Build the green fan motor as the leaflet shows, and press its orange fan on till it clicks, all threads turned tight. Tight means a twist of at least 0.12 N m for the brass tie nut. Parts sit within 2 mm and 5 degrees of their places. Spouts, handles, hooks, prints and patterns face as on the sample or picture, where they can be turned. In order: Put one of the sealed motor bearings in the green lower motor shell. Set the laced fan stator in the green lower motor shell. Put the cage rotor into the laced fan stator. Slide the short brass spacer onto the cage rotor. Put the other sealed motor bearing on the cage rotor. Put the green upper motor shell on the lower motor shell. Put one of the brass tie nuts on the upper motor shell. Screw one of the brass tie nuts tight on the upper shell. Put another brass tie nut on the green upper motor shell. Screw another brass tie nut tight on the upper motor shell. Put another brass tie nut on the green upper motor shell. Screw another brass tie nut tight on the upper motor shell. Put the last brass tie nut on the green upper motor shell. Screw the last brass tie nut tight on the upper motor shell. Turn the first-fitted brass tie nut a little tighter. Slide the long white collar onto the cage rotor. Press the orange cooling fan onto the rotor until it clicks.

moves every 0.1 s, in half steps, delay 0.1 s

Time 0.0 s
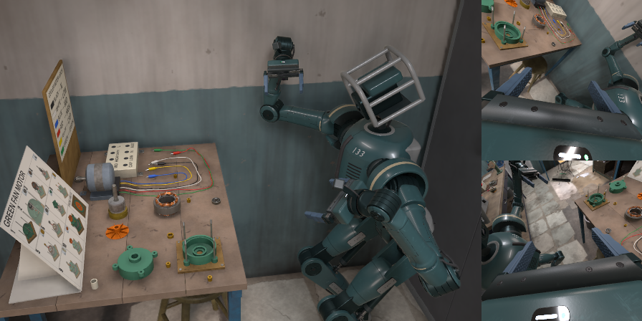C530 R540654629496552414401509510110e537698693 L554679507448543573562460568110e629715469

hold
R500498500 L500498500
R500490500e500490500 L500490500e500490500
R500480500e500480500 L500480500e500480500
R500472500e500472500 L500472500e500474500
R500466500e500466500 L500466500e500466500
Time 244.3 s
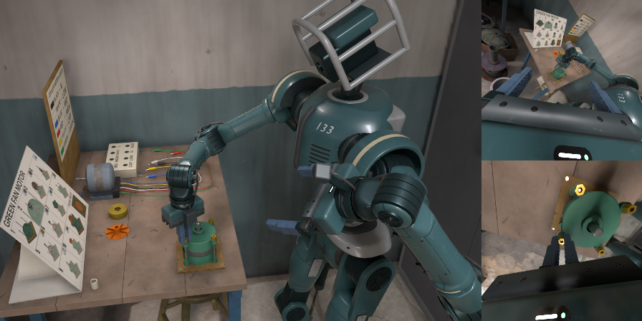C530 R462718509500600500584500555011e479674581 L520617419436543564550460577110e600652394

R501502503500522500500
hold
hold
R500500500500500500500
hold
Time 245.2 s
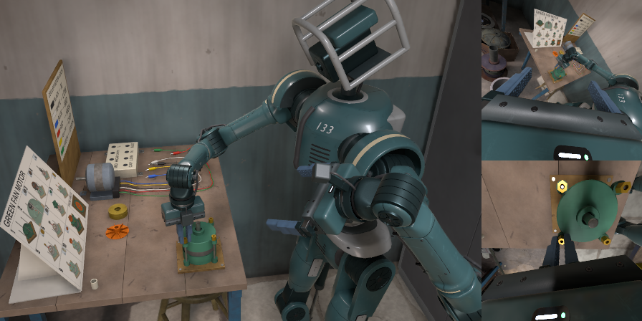C530 R462718509500600500592500540011e480676580 L520617419436543564550460577110e599652394

R499500502500420500500
R500500500500400500500
R501500498500392500500
R501500498500392500500
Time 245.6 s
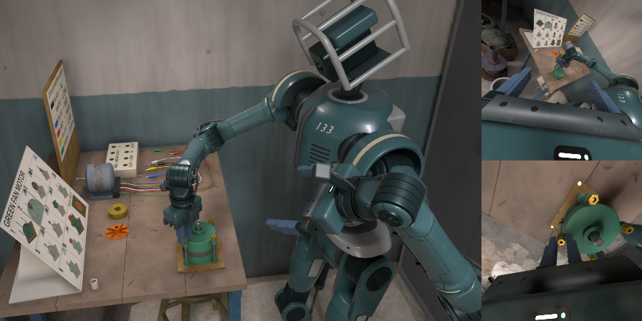C530 R462718509500600500548500588018e477672582 L520617419436543564550460577110e599652394

R500500500502390501500
R500500500502390501500
R500500500500392500500
R500500500500392500500
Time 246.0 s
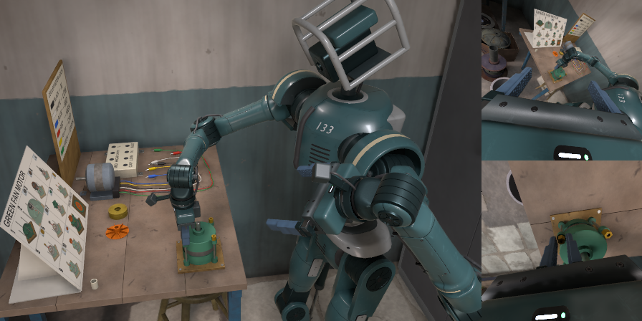C530 R463718509500600500467500595018e475667582 L520617419436543564550460577110e600652394

R500500500500390500500
R500500500500390500500
R500500500500392500500
R500500500502390501500
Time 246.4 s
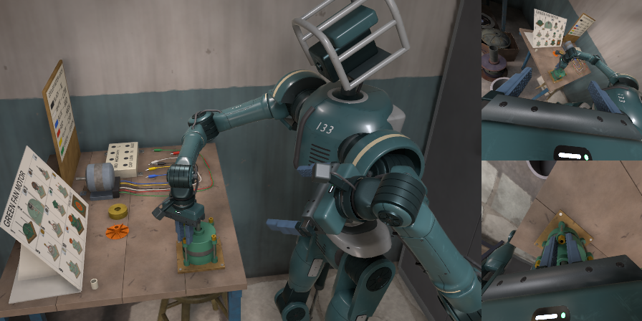C530 R463718509500600500408500539018e473663583 L520617419436543564550460577110e600652394

R500498500502390501500
R500500500500392500500
R498500499500392500500
R500500500501390498500
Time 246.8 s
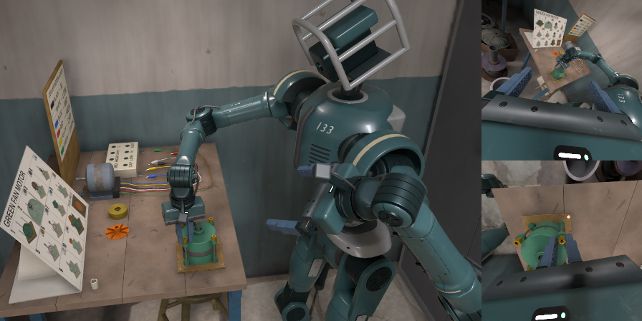C530 R463718509500600500409500458018e472659583 L520617419436543564550460577110e600652394

R500500500502390501500
R500500500500392500500
R500500500500392500500
R500500500502390501500
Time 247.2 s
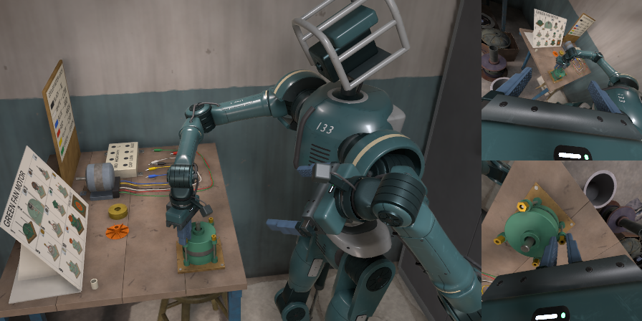C530 R462718509500600500470500405018e471655583 L520617419436543564550460577110e600652394

R500500500502390501500
R500498500500390500500
R500500500501390498500
R500500500502398501500
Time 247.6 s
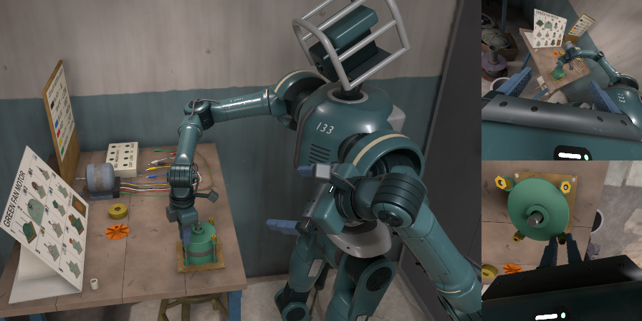C530 R463718509500600500551500414018e470652583 L520617419436543564550460577110e600652394

R500500500500438500500
R500500500
R500500500500498500500
hold
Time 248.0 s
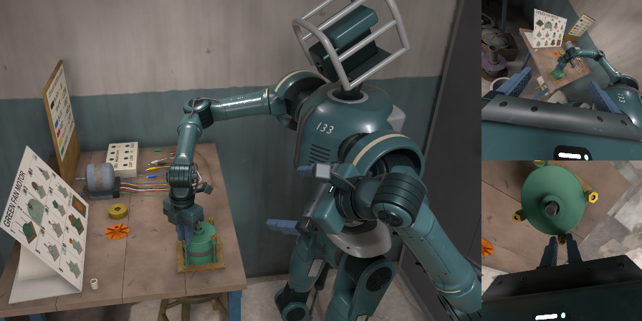C530 R462718509500600500579500439018e470651583 L520617419436543564550460577110e600652394

R500500500500504500489
R500500500500524500500
R500500500500550500500
R500500500500578500500
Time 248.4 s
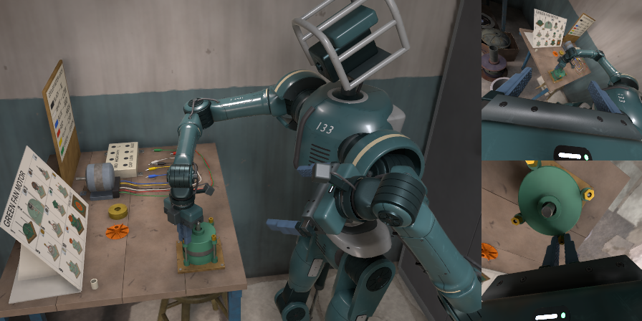C530 R462718509500600500571500429011e470651583 L520617419436543564550460577110e600652394

R500500500500598500500
R500500500500606500500
R500500500498610499504
R500500500498610499500
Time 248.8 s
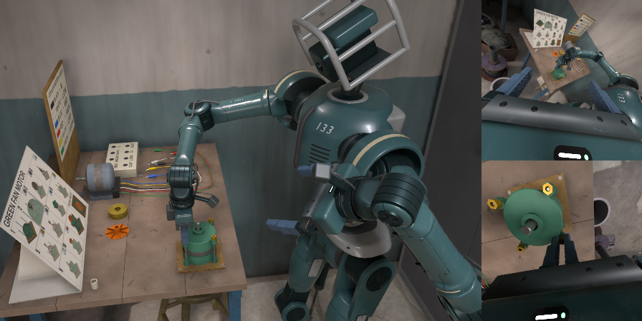C530 R462718509500600501504501400011e471653582 L520617419436543564550460577110e600652394

R500500500498604499500
R500500500500578500500
R500500500500552500500
R499500502499538502500
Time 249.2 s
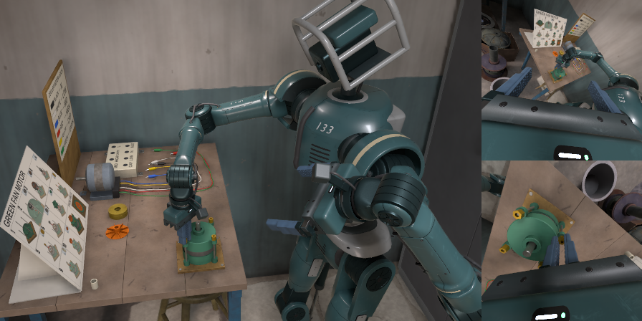C530 R462718509500600501441501419011e471656582 L520617419436543564550460577110e600652394

R499500502499536502500
R499500502500536500500
R499500502500540500500
R499500502498566499500
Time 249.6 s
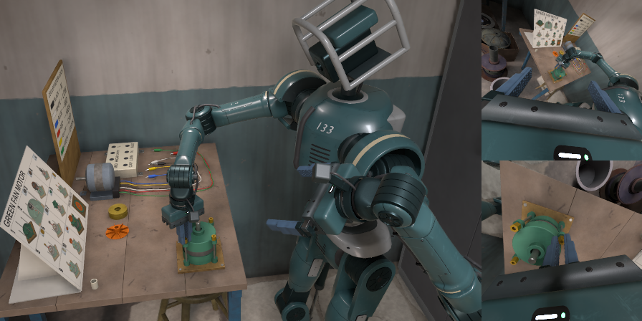C530 R462718509500600501421500439011e471657583 L520617419436543564550460577110e600652394

R499500502498594499500
R499500502500608500500
R499500502500610500500
R501500503500610500500
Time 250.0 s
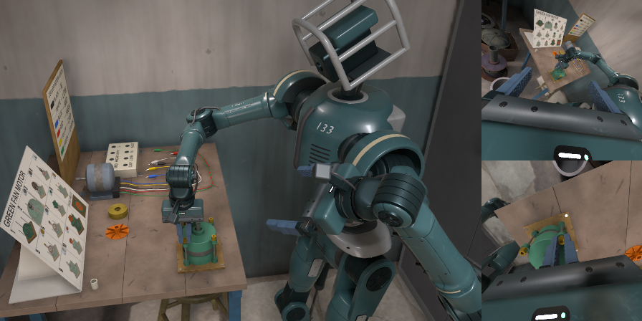C530 R462718509501600500400501506011e472660583 L520617419436543564550460577110e600652394

R501500503500608500500
R501500503500608500500
R501500503500608500500e511528498
R502500501500610500500
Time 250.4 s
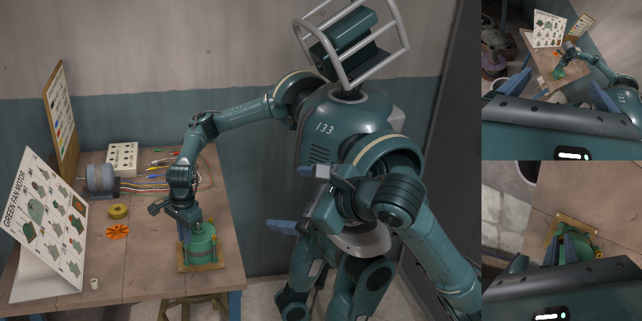C530 R462718509500600500437500578011e474663583 L519617419436543564550460577110e600652394

R502500501500610500500
R502500501500608500500
R502500501500610500500
R502500501498610499500
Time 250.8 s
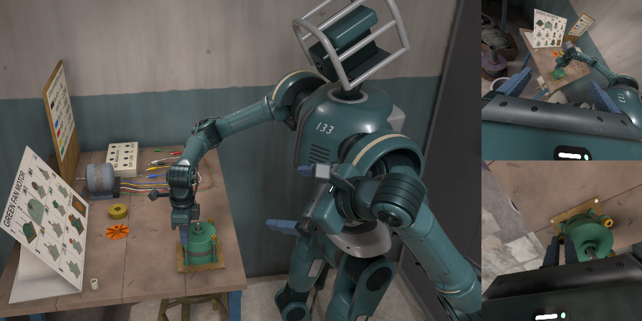C530 R462718509500600500516500599011e476669582 L519617419436543564550460577110e599652394

R502500501498608499500
R502500501500608500500
R502500501500602500500
R502500501500562500500
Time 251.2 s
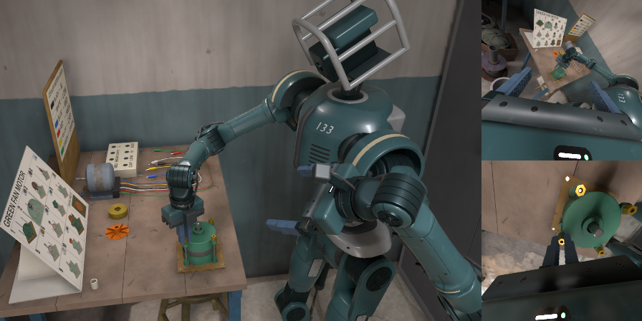C530 R462718509500600500583500555011e479674581 L519617419436543564550460577110e600652394

R502500501500522500500
hold
hold
R502500501500474500510
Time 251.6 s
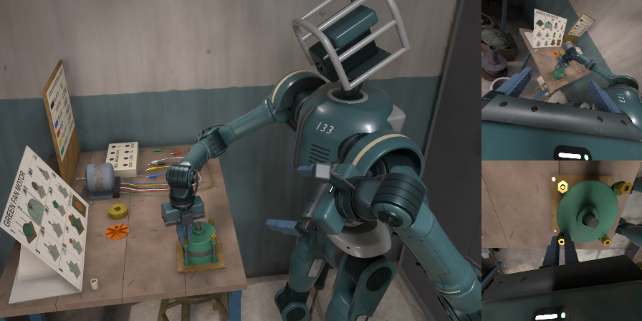C530 R462718509500600500592500538011e480676580 L519617419436543564550460577110e599652394

R502500501500446500507
R500500500500424500500
R498500499500410500500
R500500500500402500500
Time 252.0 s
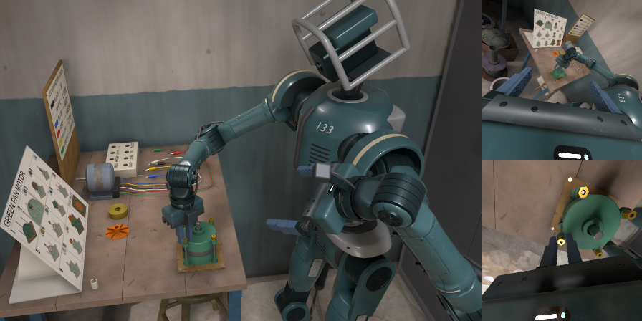C530 R462718509500600500567500574018e478673581 L520617419436543564550460577110e599652394

R500500500500402500500
R500500500500402500500
R500500500500402500500
R500500500500402500500
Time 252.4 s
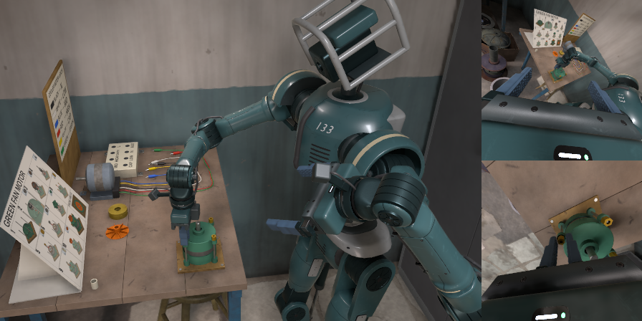C530 R462718509500600500498500600018e476669582 L520617419436543564550460577110e599652394

R501498498500402500500
R500500500502402501500
R500500500500408500500
R500500500500444500500
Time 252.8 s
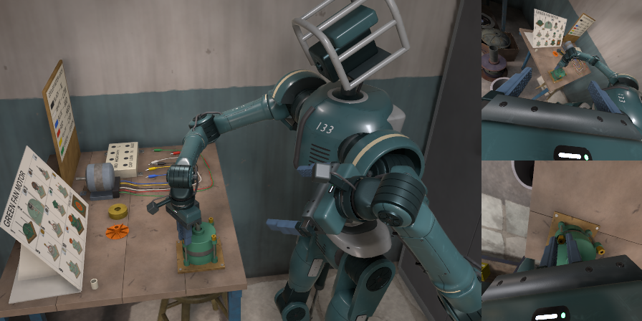C530 R462718509500600501431500572018e474665583 L520617419436543564550460577110e599652394

hold
R500500500500498500500
hold
R500500500500504500489
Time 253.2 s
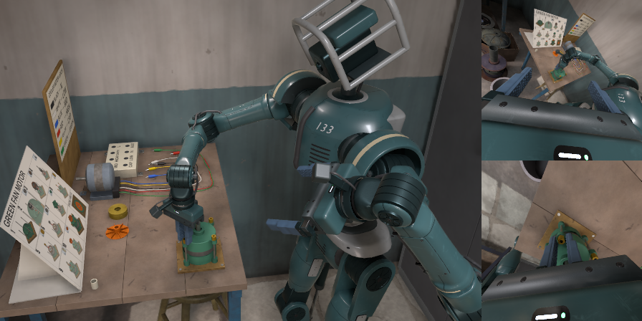C530 R462718509500600500420500560018e474663583 L520617419436543564550460577110e599652394

R500500500500524500500
R500500500500550500500
R500500500500578500500
R500500500500598500500
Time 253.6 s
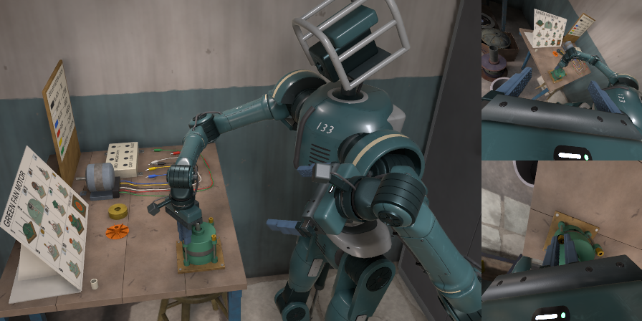C530 R463718509500600500439500579011e474664583 L520617419436543564550460577110e600652394

R500500500498604499500
R499500502498606499504
R499500502500608500500
R499500502500600500500
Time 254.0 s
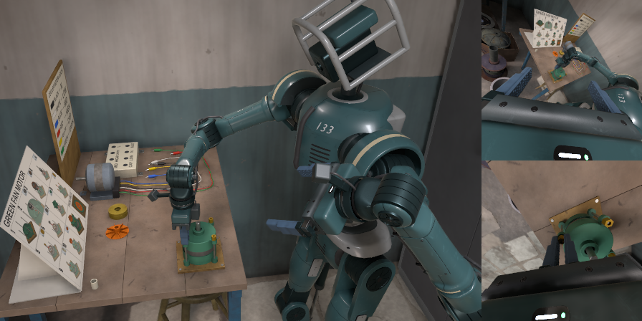C530 R463718509501600500514500599011e476668582 L520617419436543564550460577110e600652394

R499500502500562500500
R499500502500524500500
hold
hold
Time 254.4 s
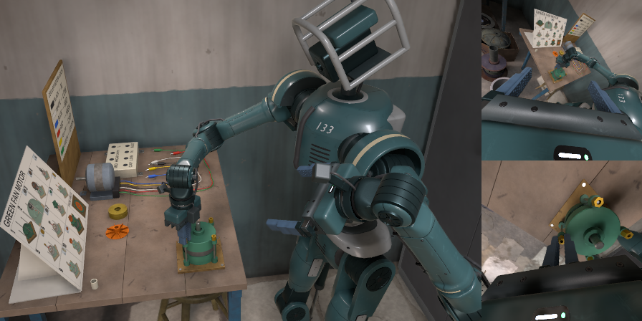C530 R462718509500600500549500587011e477671582 L520617419436543564550460577110e600652394

R499500502500502500510
R499500502502502501508
hold
R501500498500500500500
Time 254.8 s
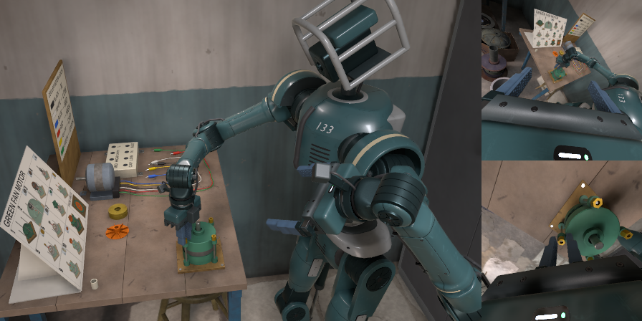C530 R462718509500600500550500587019e477671582 L520617419436543564550460577110e599652394

hold
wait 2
R500484500
R503466499500498500500
R516454501500490500500
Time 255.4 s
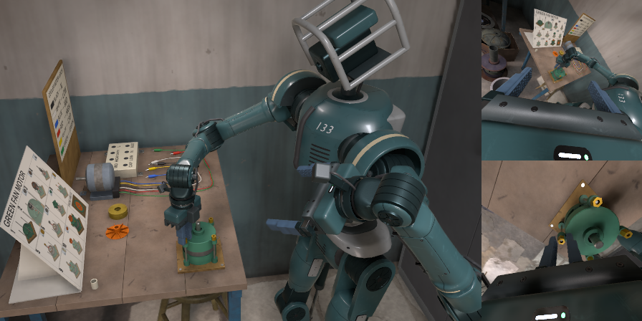C530 R462717509500600500550500587019e477670581 L519617419436543564550460577110e599652394

R533448504500482500500e483462508
R557450508500474500500e479446515
R576464510500470500500e483450515
R574502511500470500500e493472512
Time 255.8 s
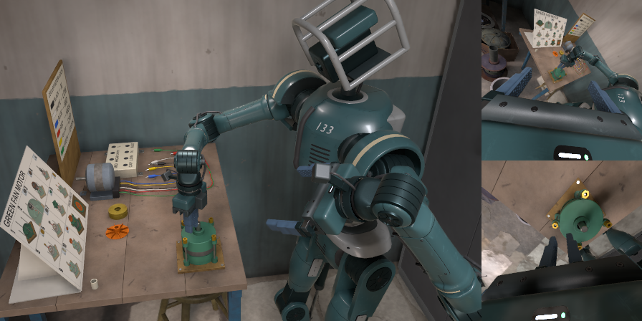C530 R470706510500600500538500592019e473663583 L519617419436543564550460577110e600652394

R560540510501472498500e502502508
R535554505501476498500
R513552501501482498500
R503542499500490500500
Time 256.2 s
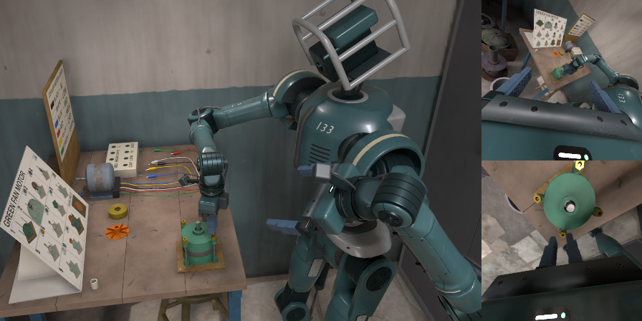C530 R483711512500600500518500598019e473661585 L520617419436543564550460577110e599652394

R500530500
R500516500
hold
hold
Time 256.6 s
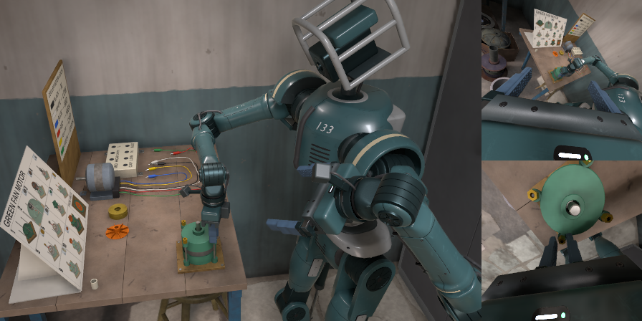C530 R483718512500600500514500599019e474664586 L520617419436543564550460577110e599652394

hold
hold
R500500500500500500488
hold
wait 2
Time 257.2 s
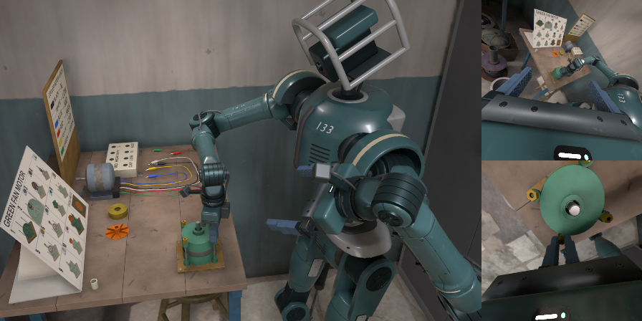C530 R483718512500600500514500599012e474664586 L520617419436543564550460577110e599652394

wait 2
R498498499500504500500
R498498499500524500500
R498498499500548500500
R498500499500564500500
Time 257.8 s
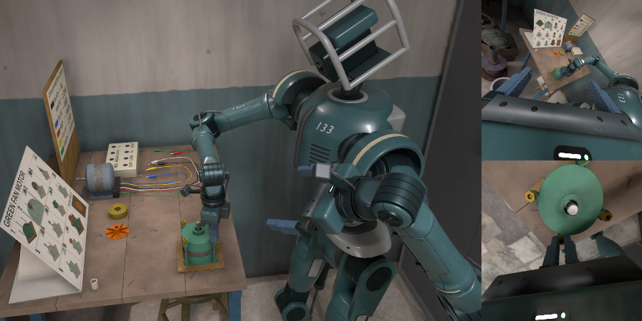C530 R483718512500600501521499598011e474665586 L520617419436543564550460577110e599652394

R498500499498574499500
R500500500498578499500
R500500500500572500500
R500498500500544500500
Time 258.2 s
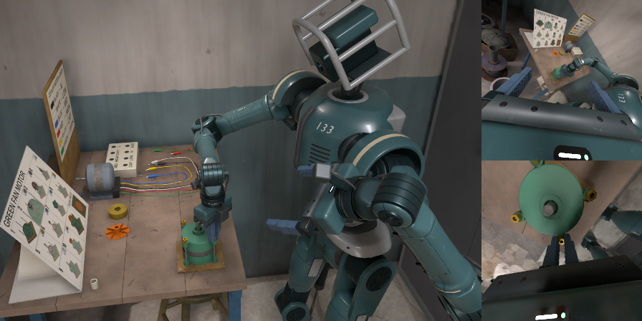C530 R483718512501600500569499573011e476668586 L520617419436543564550460577110e600652394

hold
hold
R500498500500476500510
R500498500500448500507
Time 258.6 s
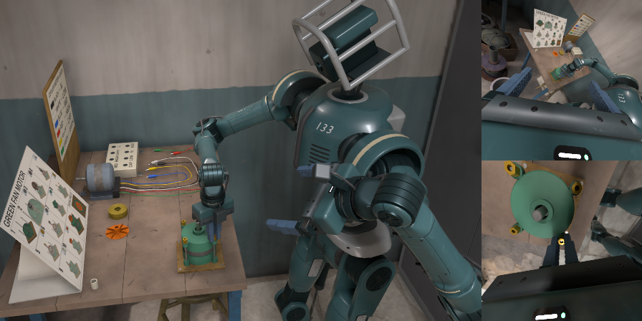C530 R483718512501600501582499558011e477670585 L520617419436543564550460577110e599652394

R500500500500422500500
R500502500500404500500
R500500500500398500500
R500500500502398501500
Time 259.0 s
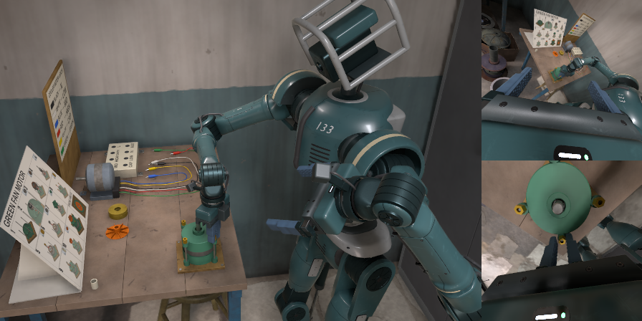C530 R483718512500600500539500592018e475666586 L520617419436543564550460577110e599652394

R500500500502396501500
R500500500500396500500
R500500500500398500500
R500500500500396500500e491474499
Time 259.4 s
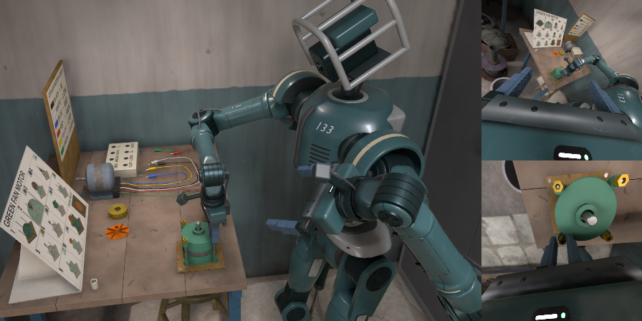C530 R483718512500600500462500592018e473662585 L520617419436543564550460577110e599652394

R500500500501396498500
R500500500500396500500
R500500500500396500500
R500500500502396501500
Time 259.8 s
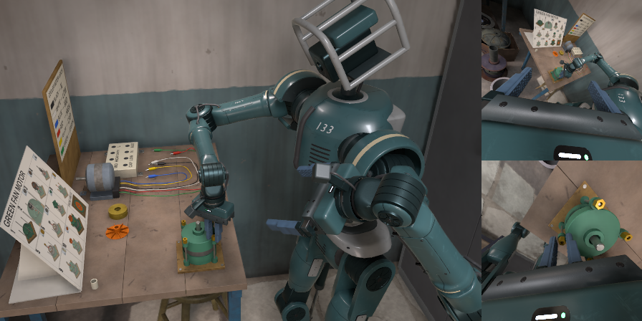C530 R483718512500600500407500538018e472657585 L520617419436543564550460577110e599652394

R500498500502396501500
R500500500501396498500
R500500500501398498500
R500500500500396500500
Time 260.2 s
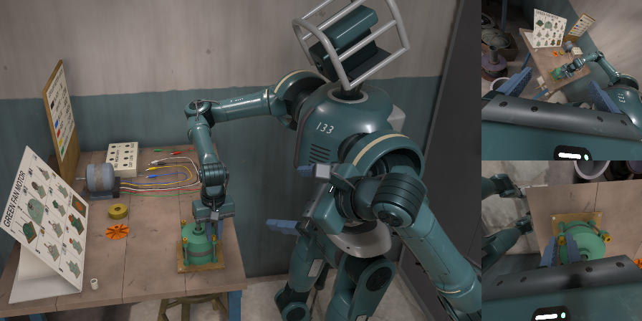C530 R483718512500600501408500460018e471653584 L520617419436543564550460577110e599652394

R500500500500396500500
R500500500500396500500
R500500500500396500500
R500500500502404501500
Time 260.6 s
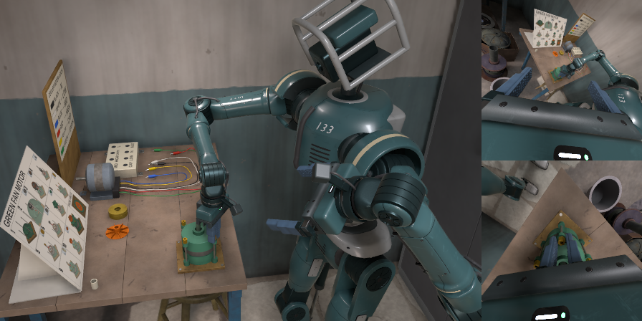C530 R483718512500600500464500407018e470650584 L520617419436543564550460577110e599652394

R500500500502440501500
hold
hold
hold
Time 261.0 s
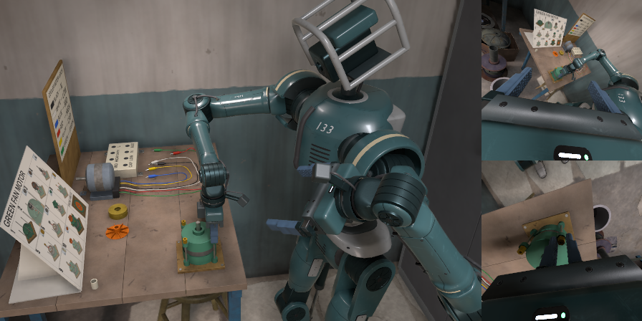C530 R483718512500600501510501400018e470648583 L520617419436543564550460577110e599652394

R500500500500524500490
R500500500500552500500
R500500500498578499500e501504503
R501500498498598499500
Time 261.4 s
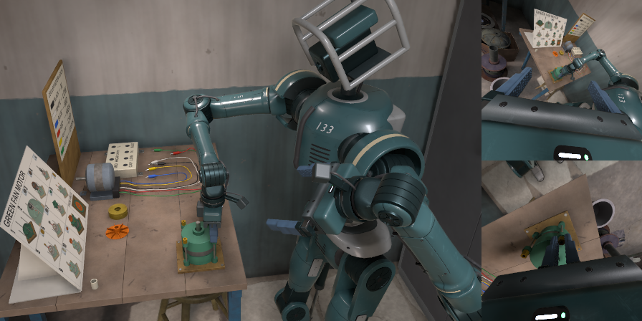C530 R483718512500600501491501400012e470649584 L520617419436543564550460577110e599652394

R501500498498606499500
R501500498499608502496
R501500498499608502500
R501500498498608499500
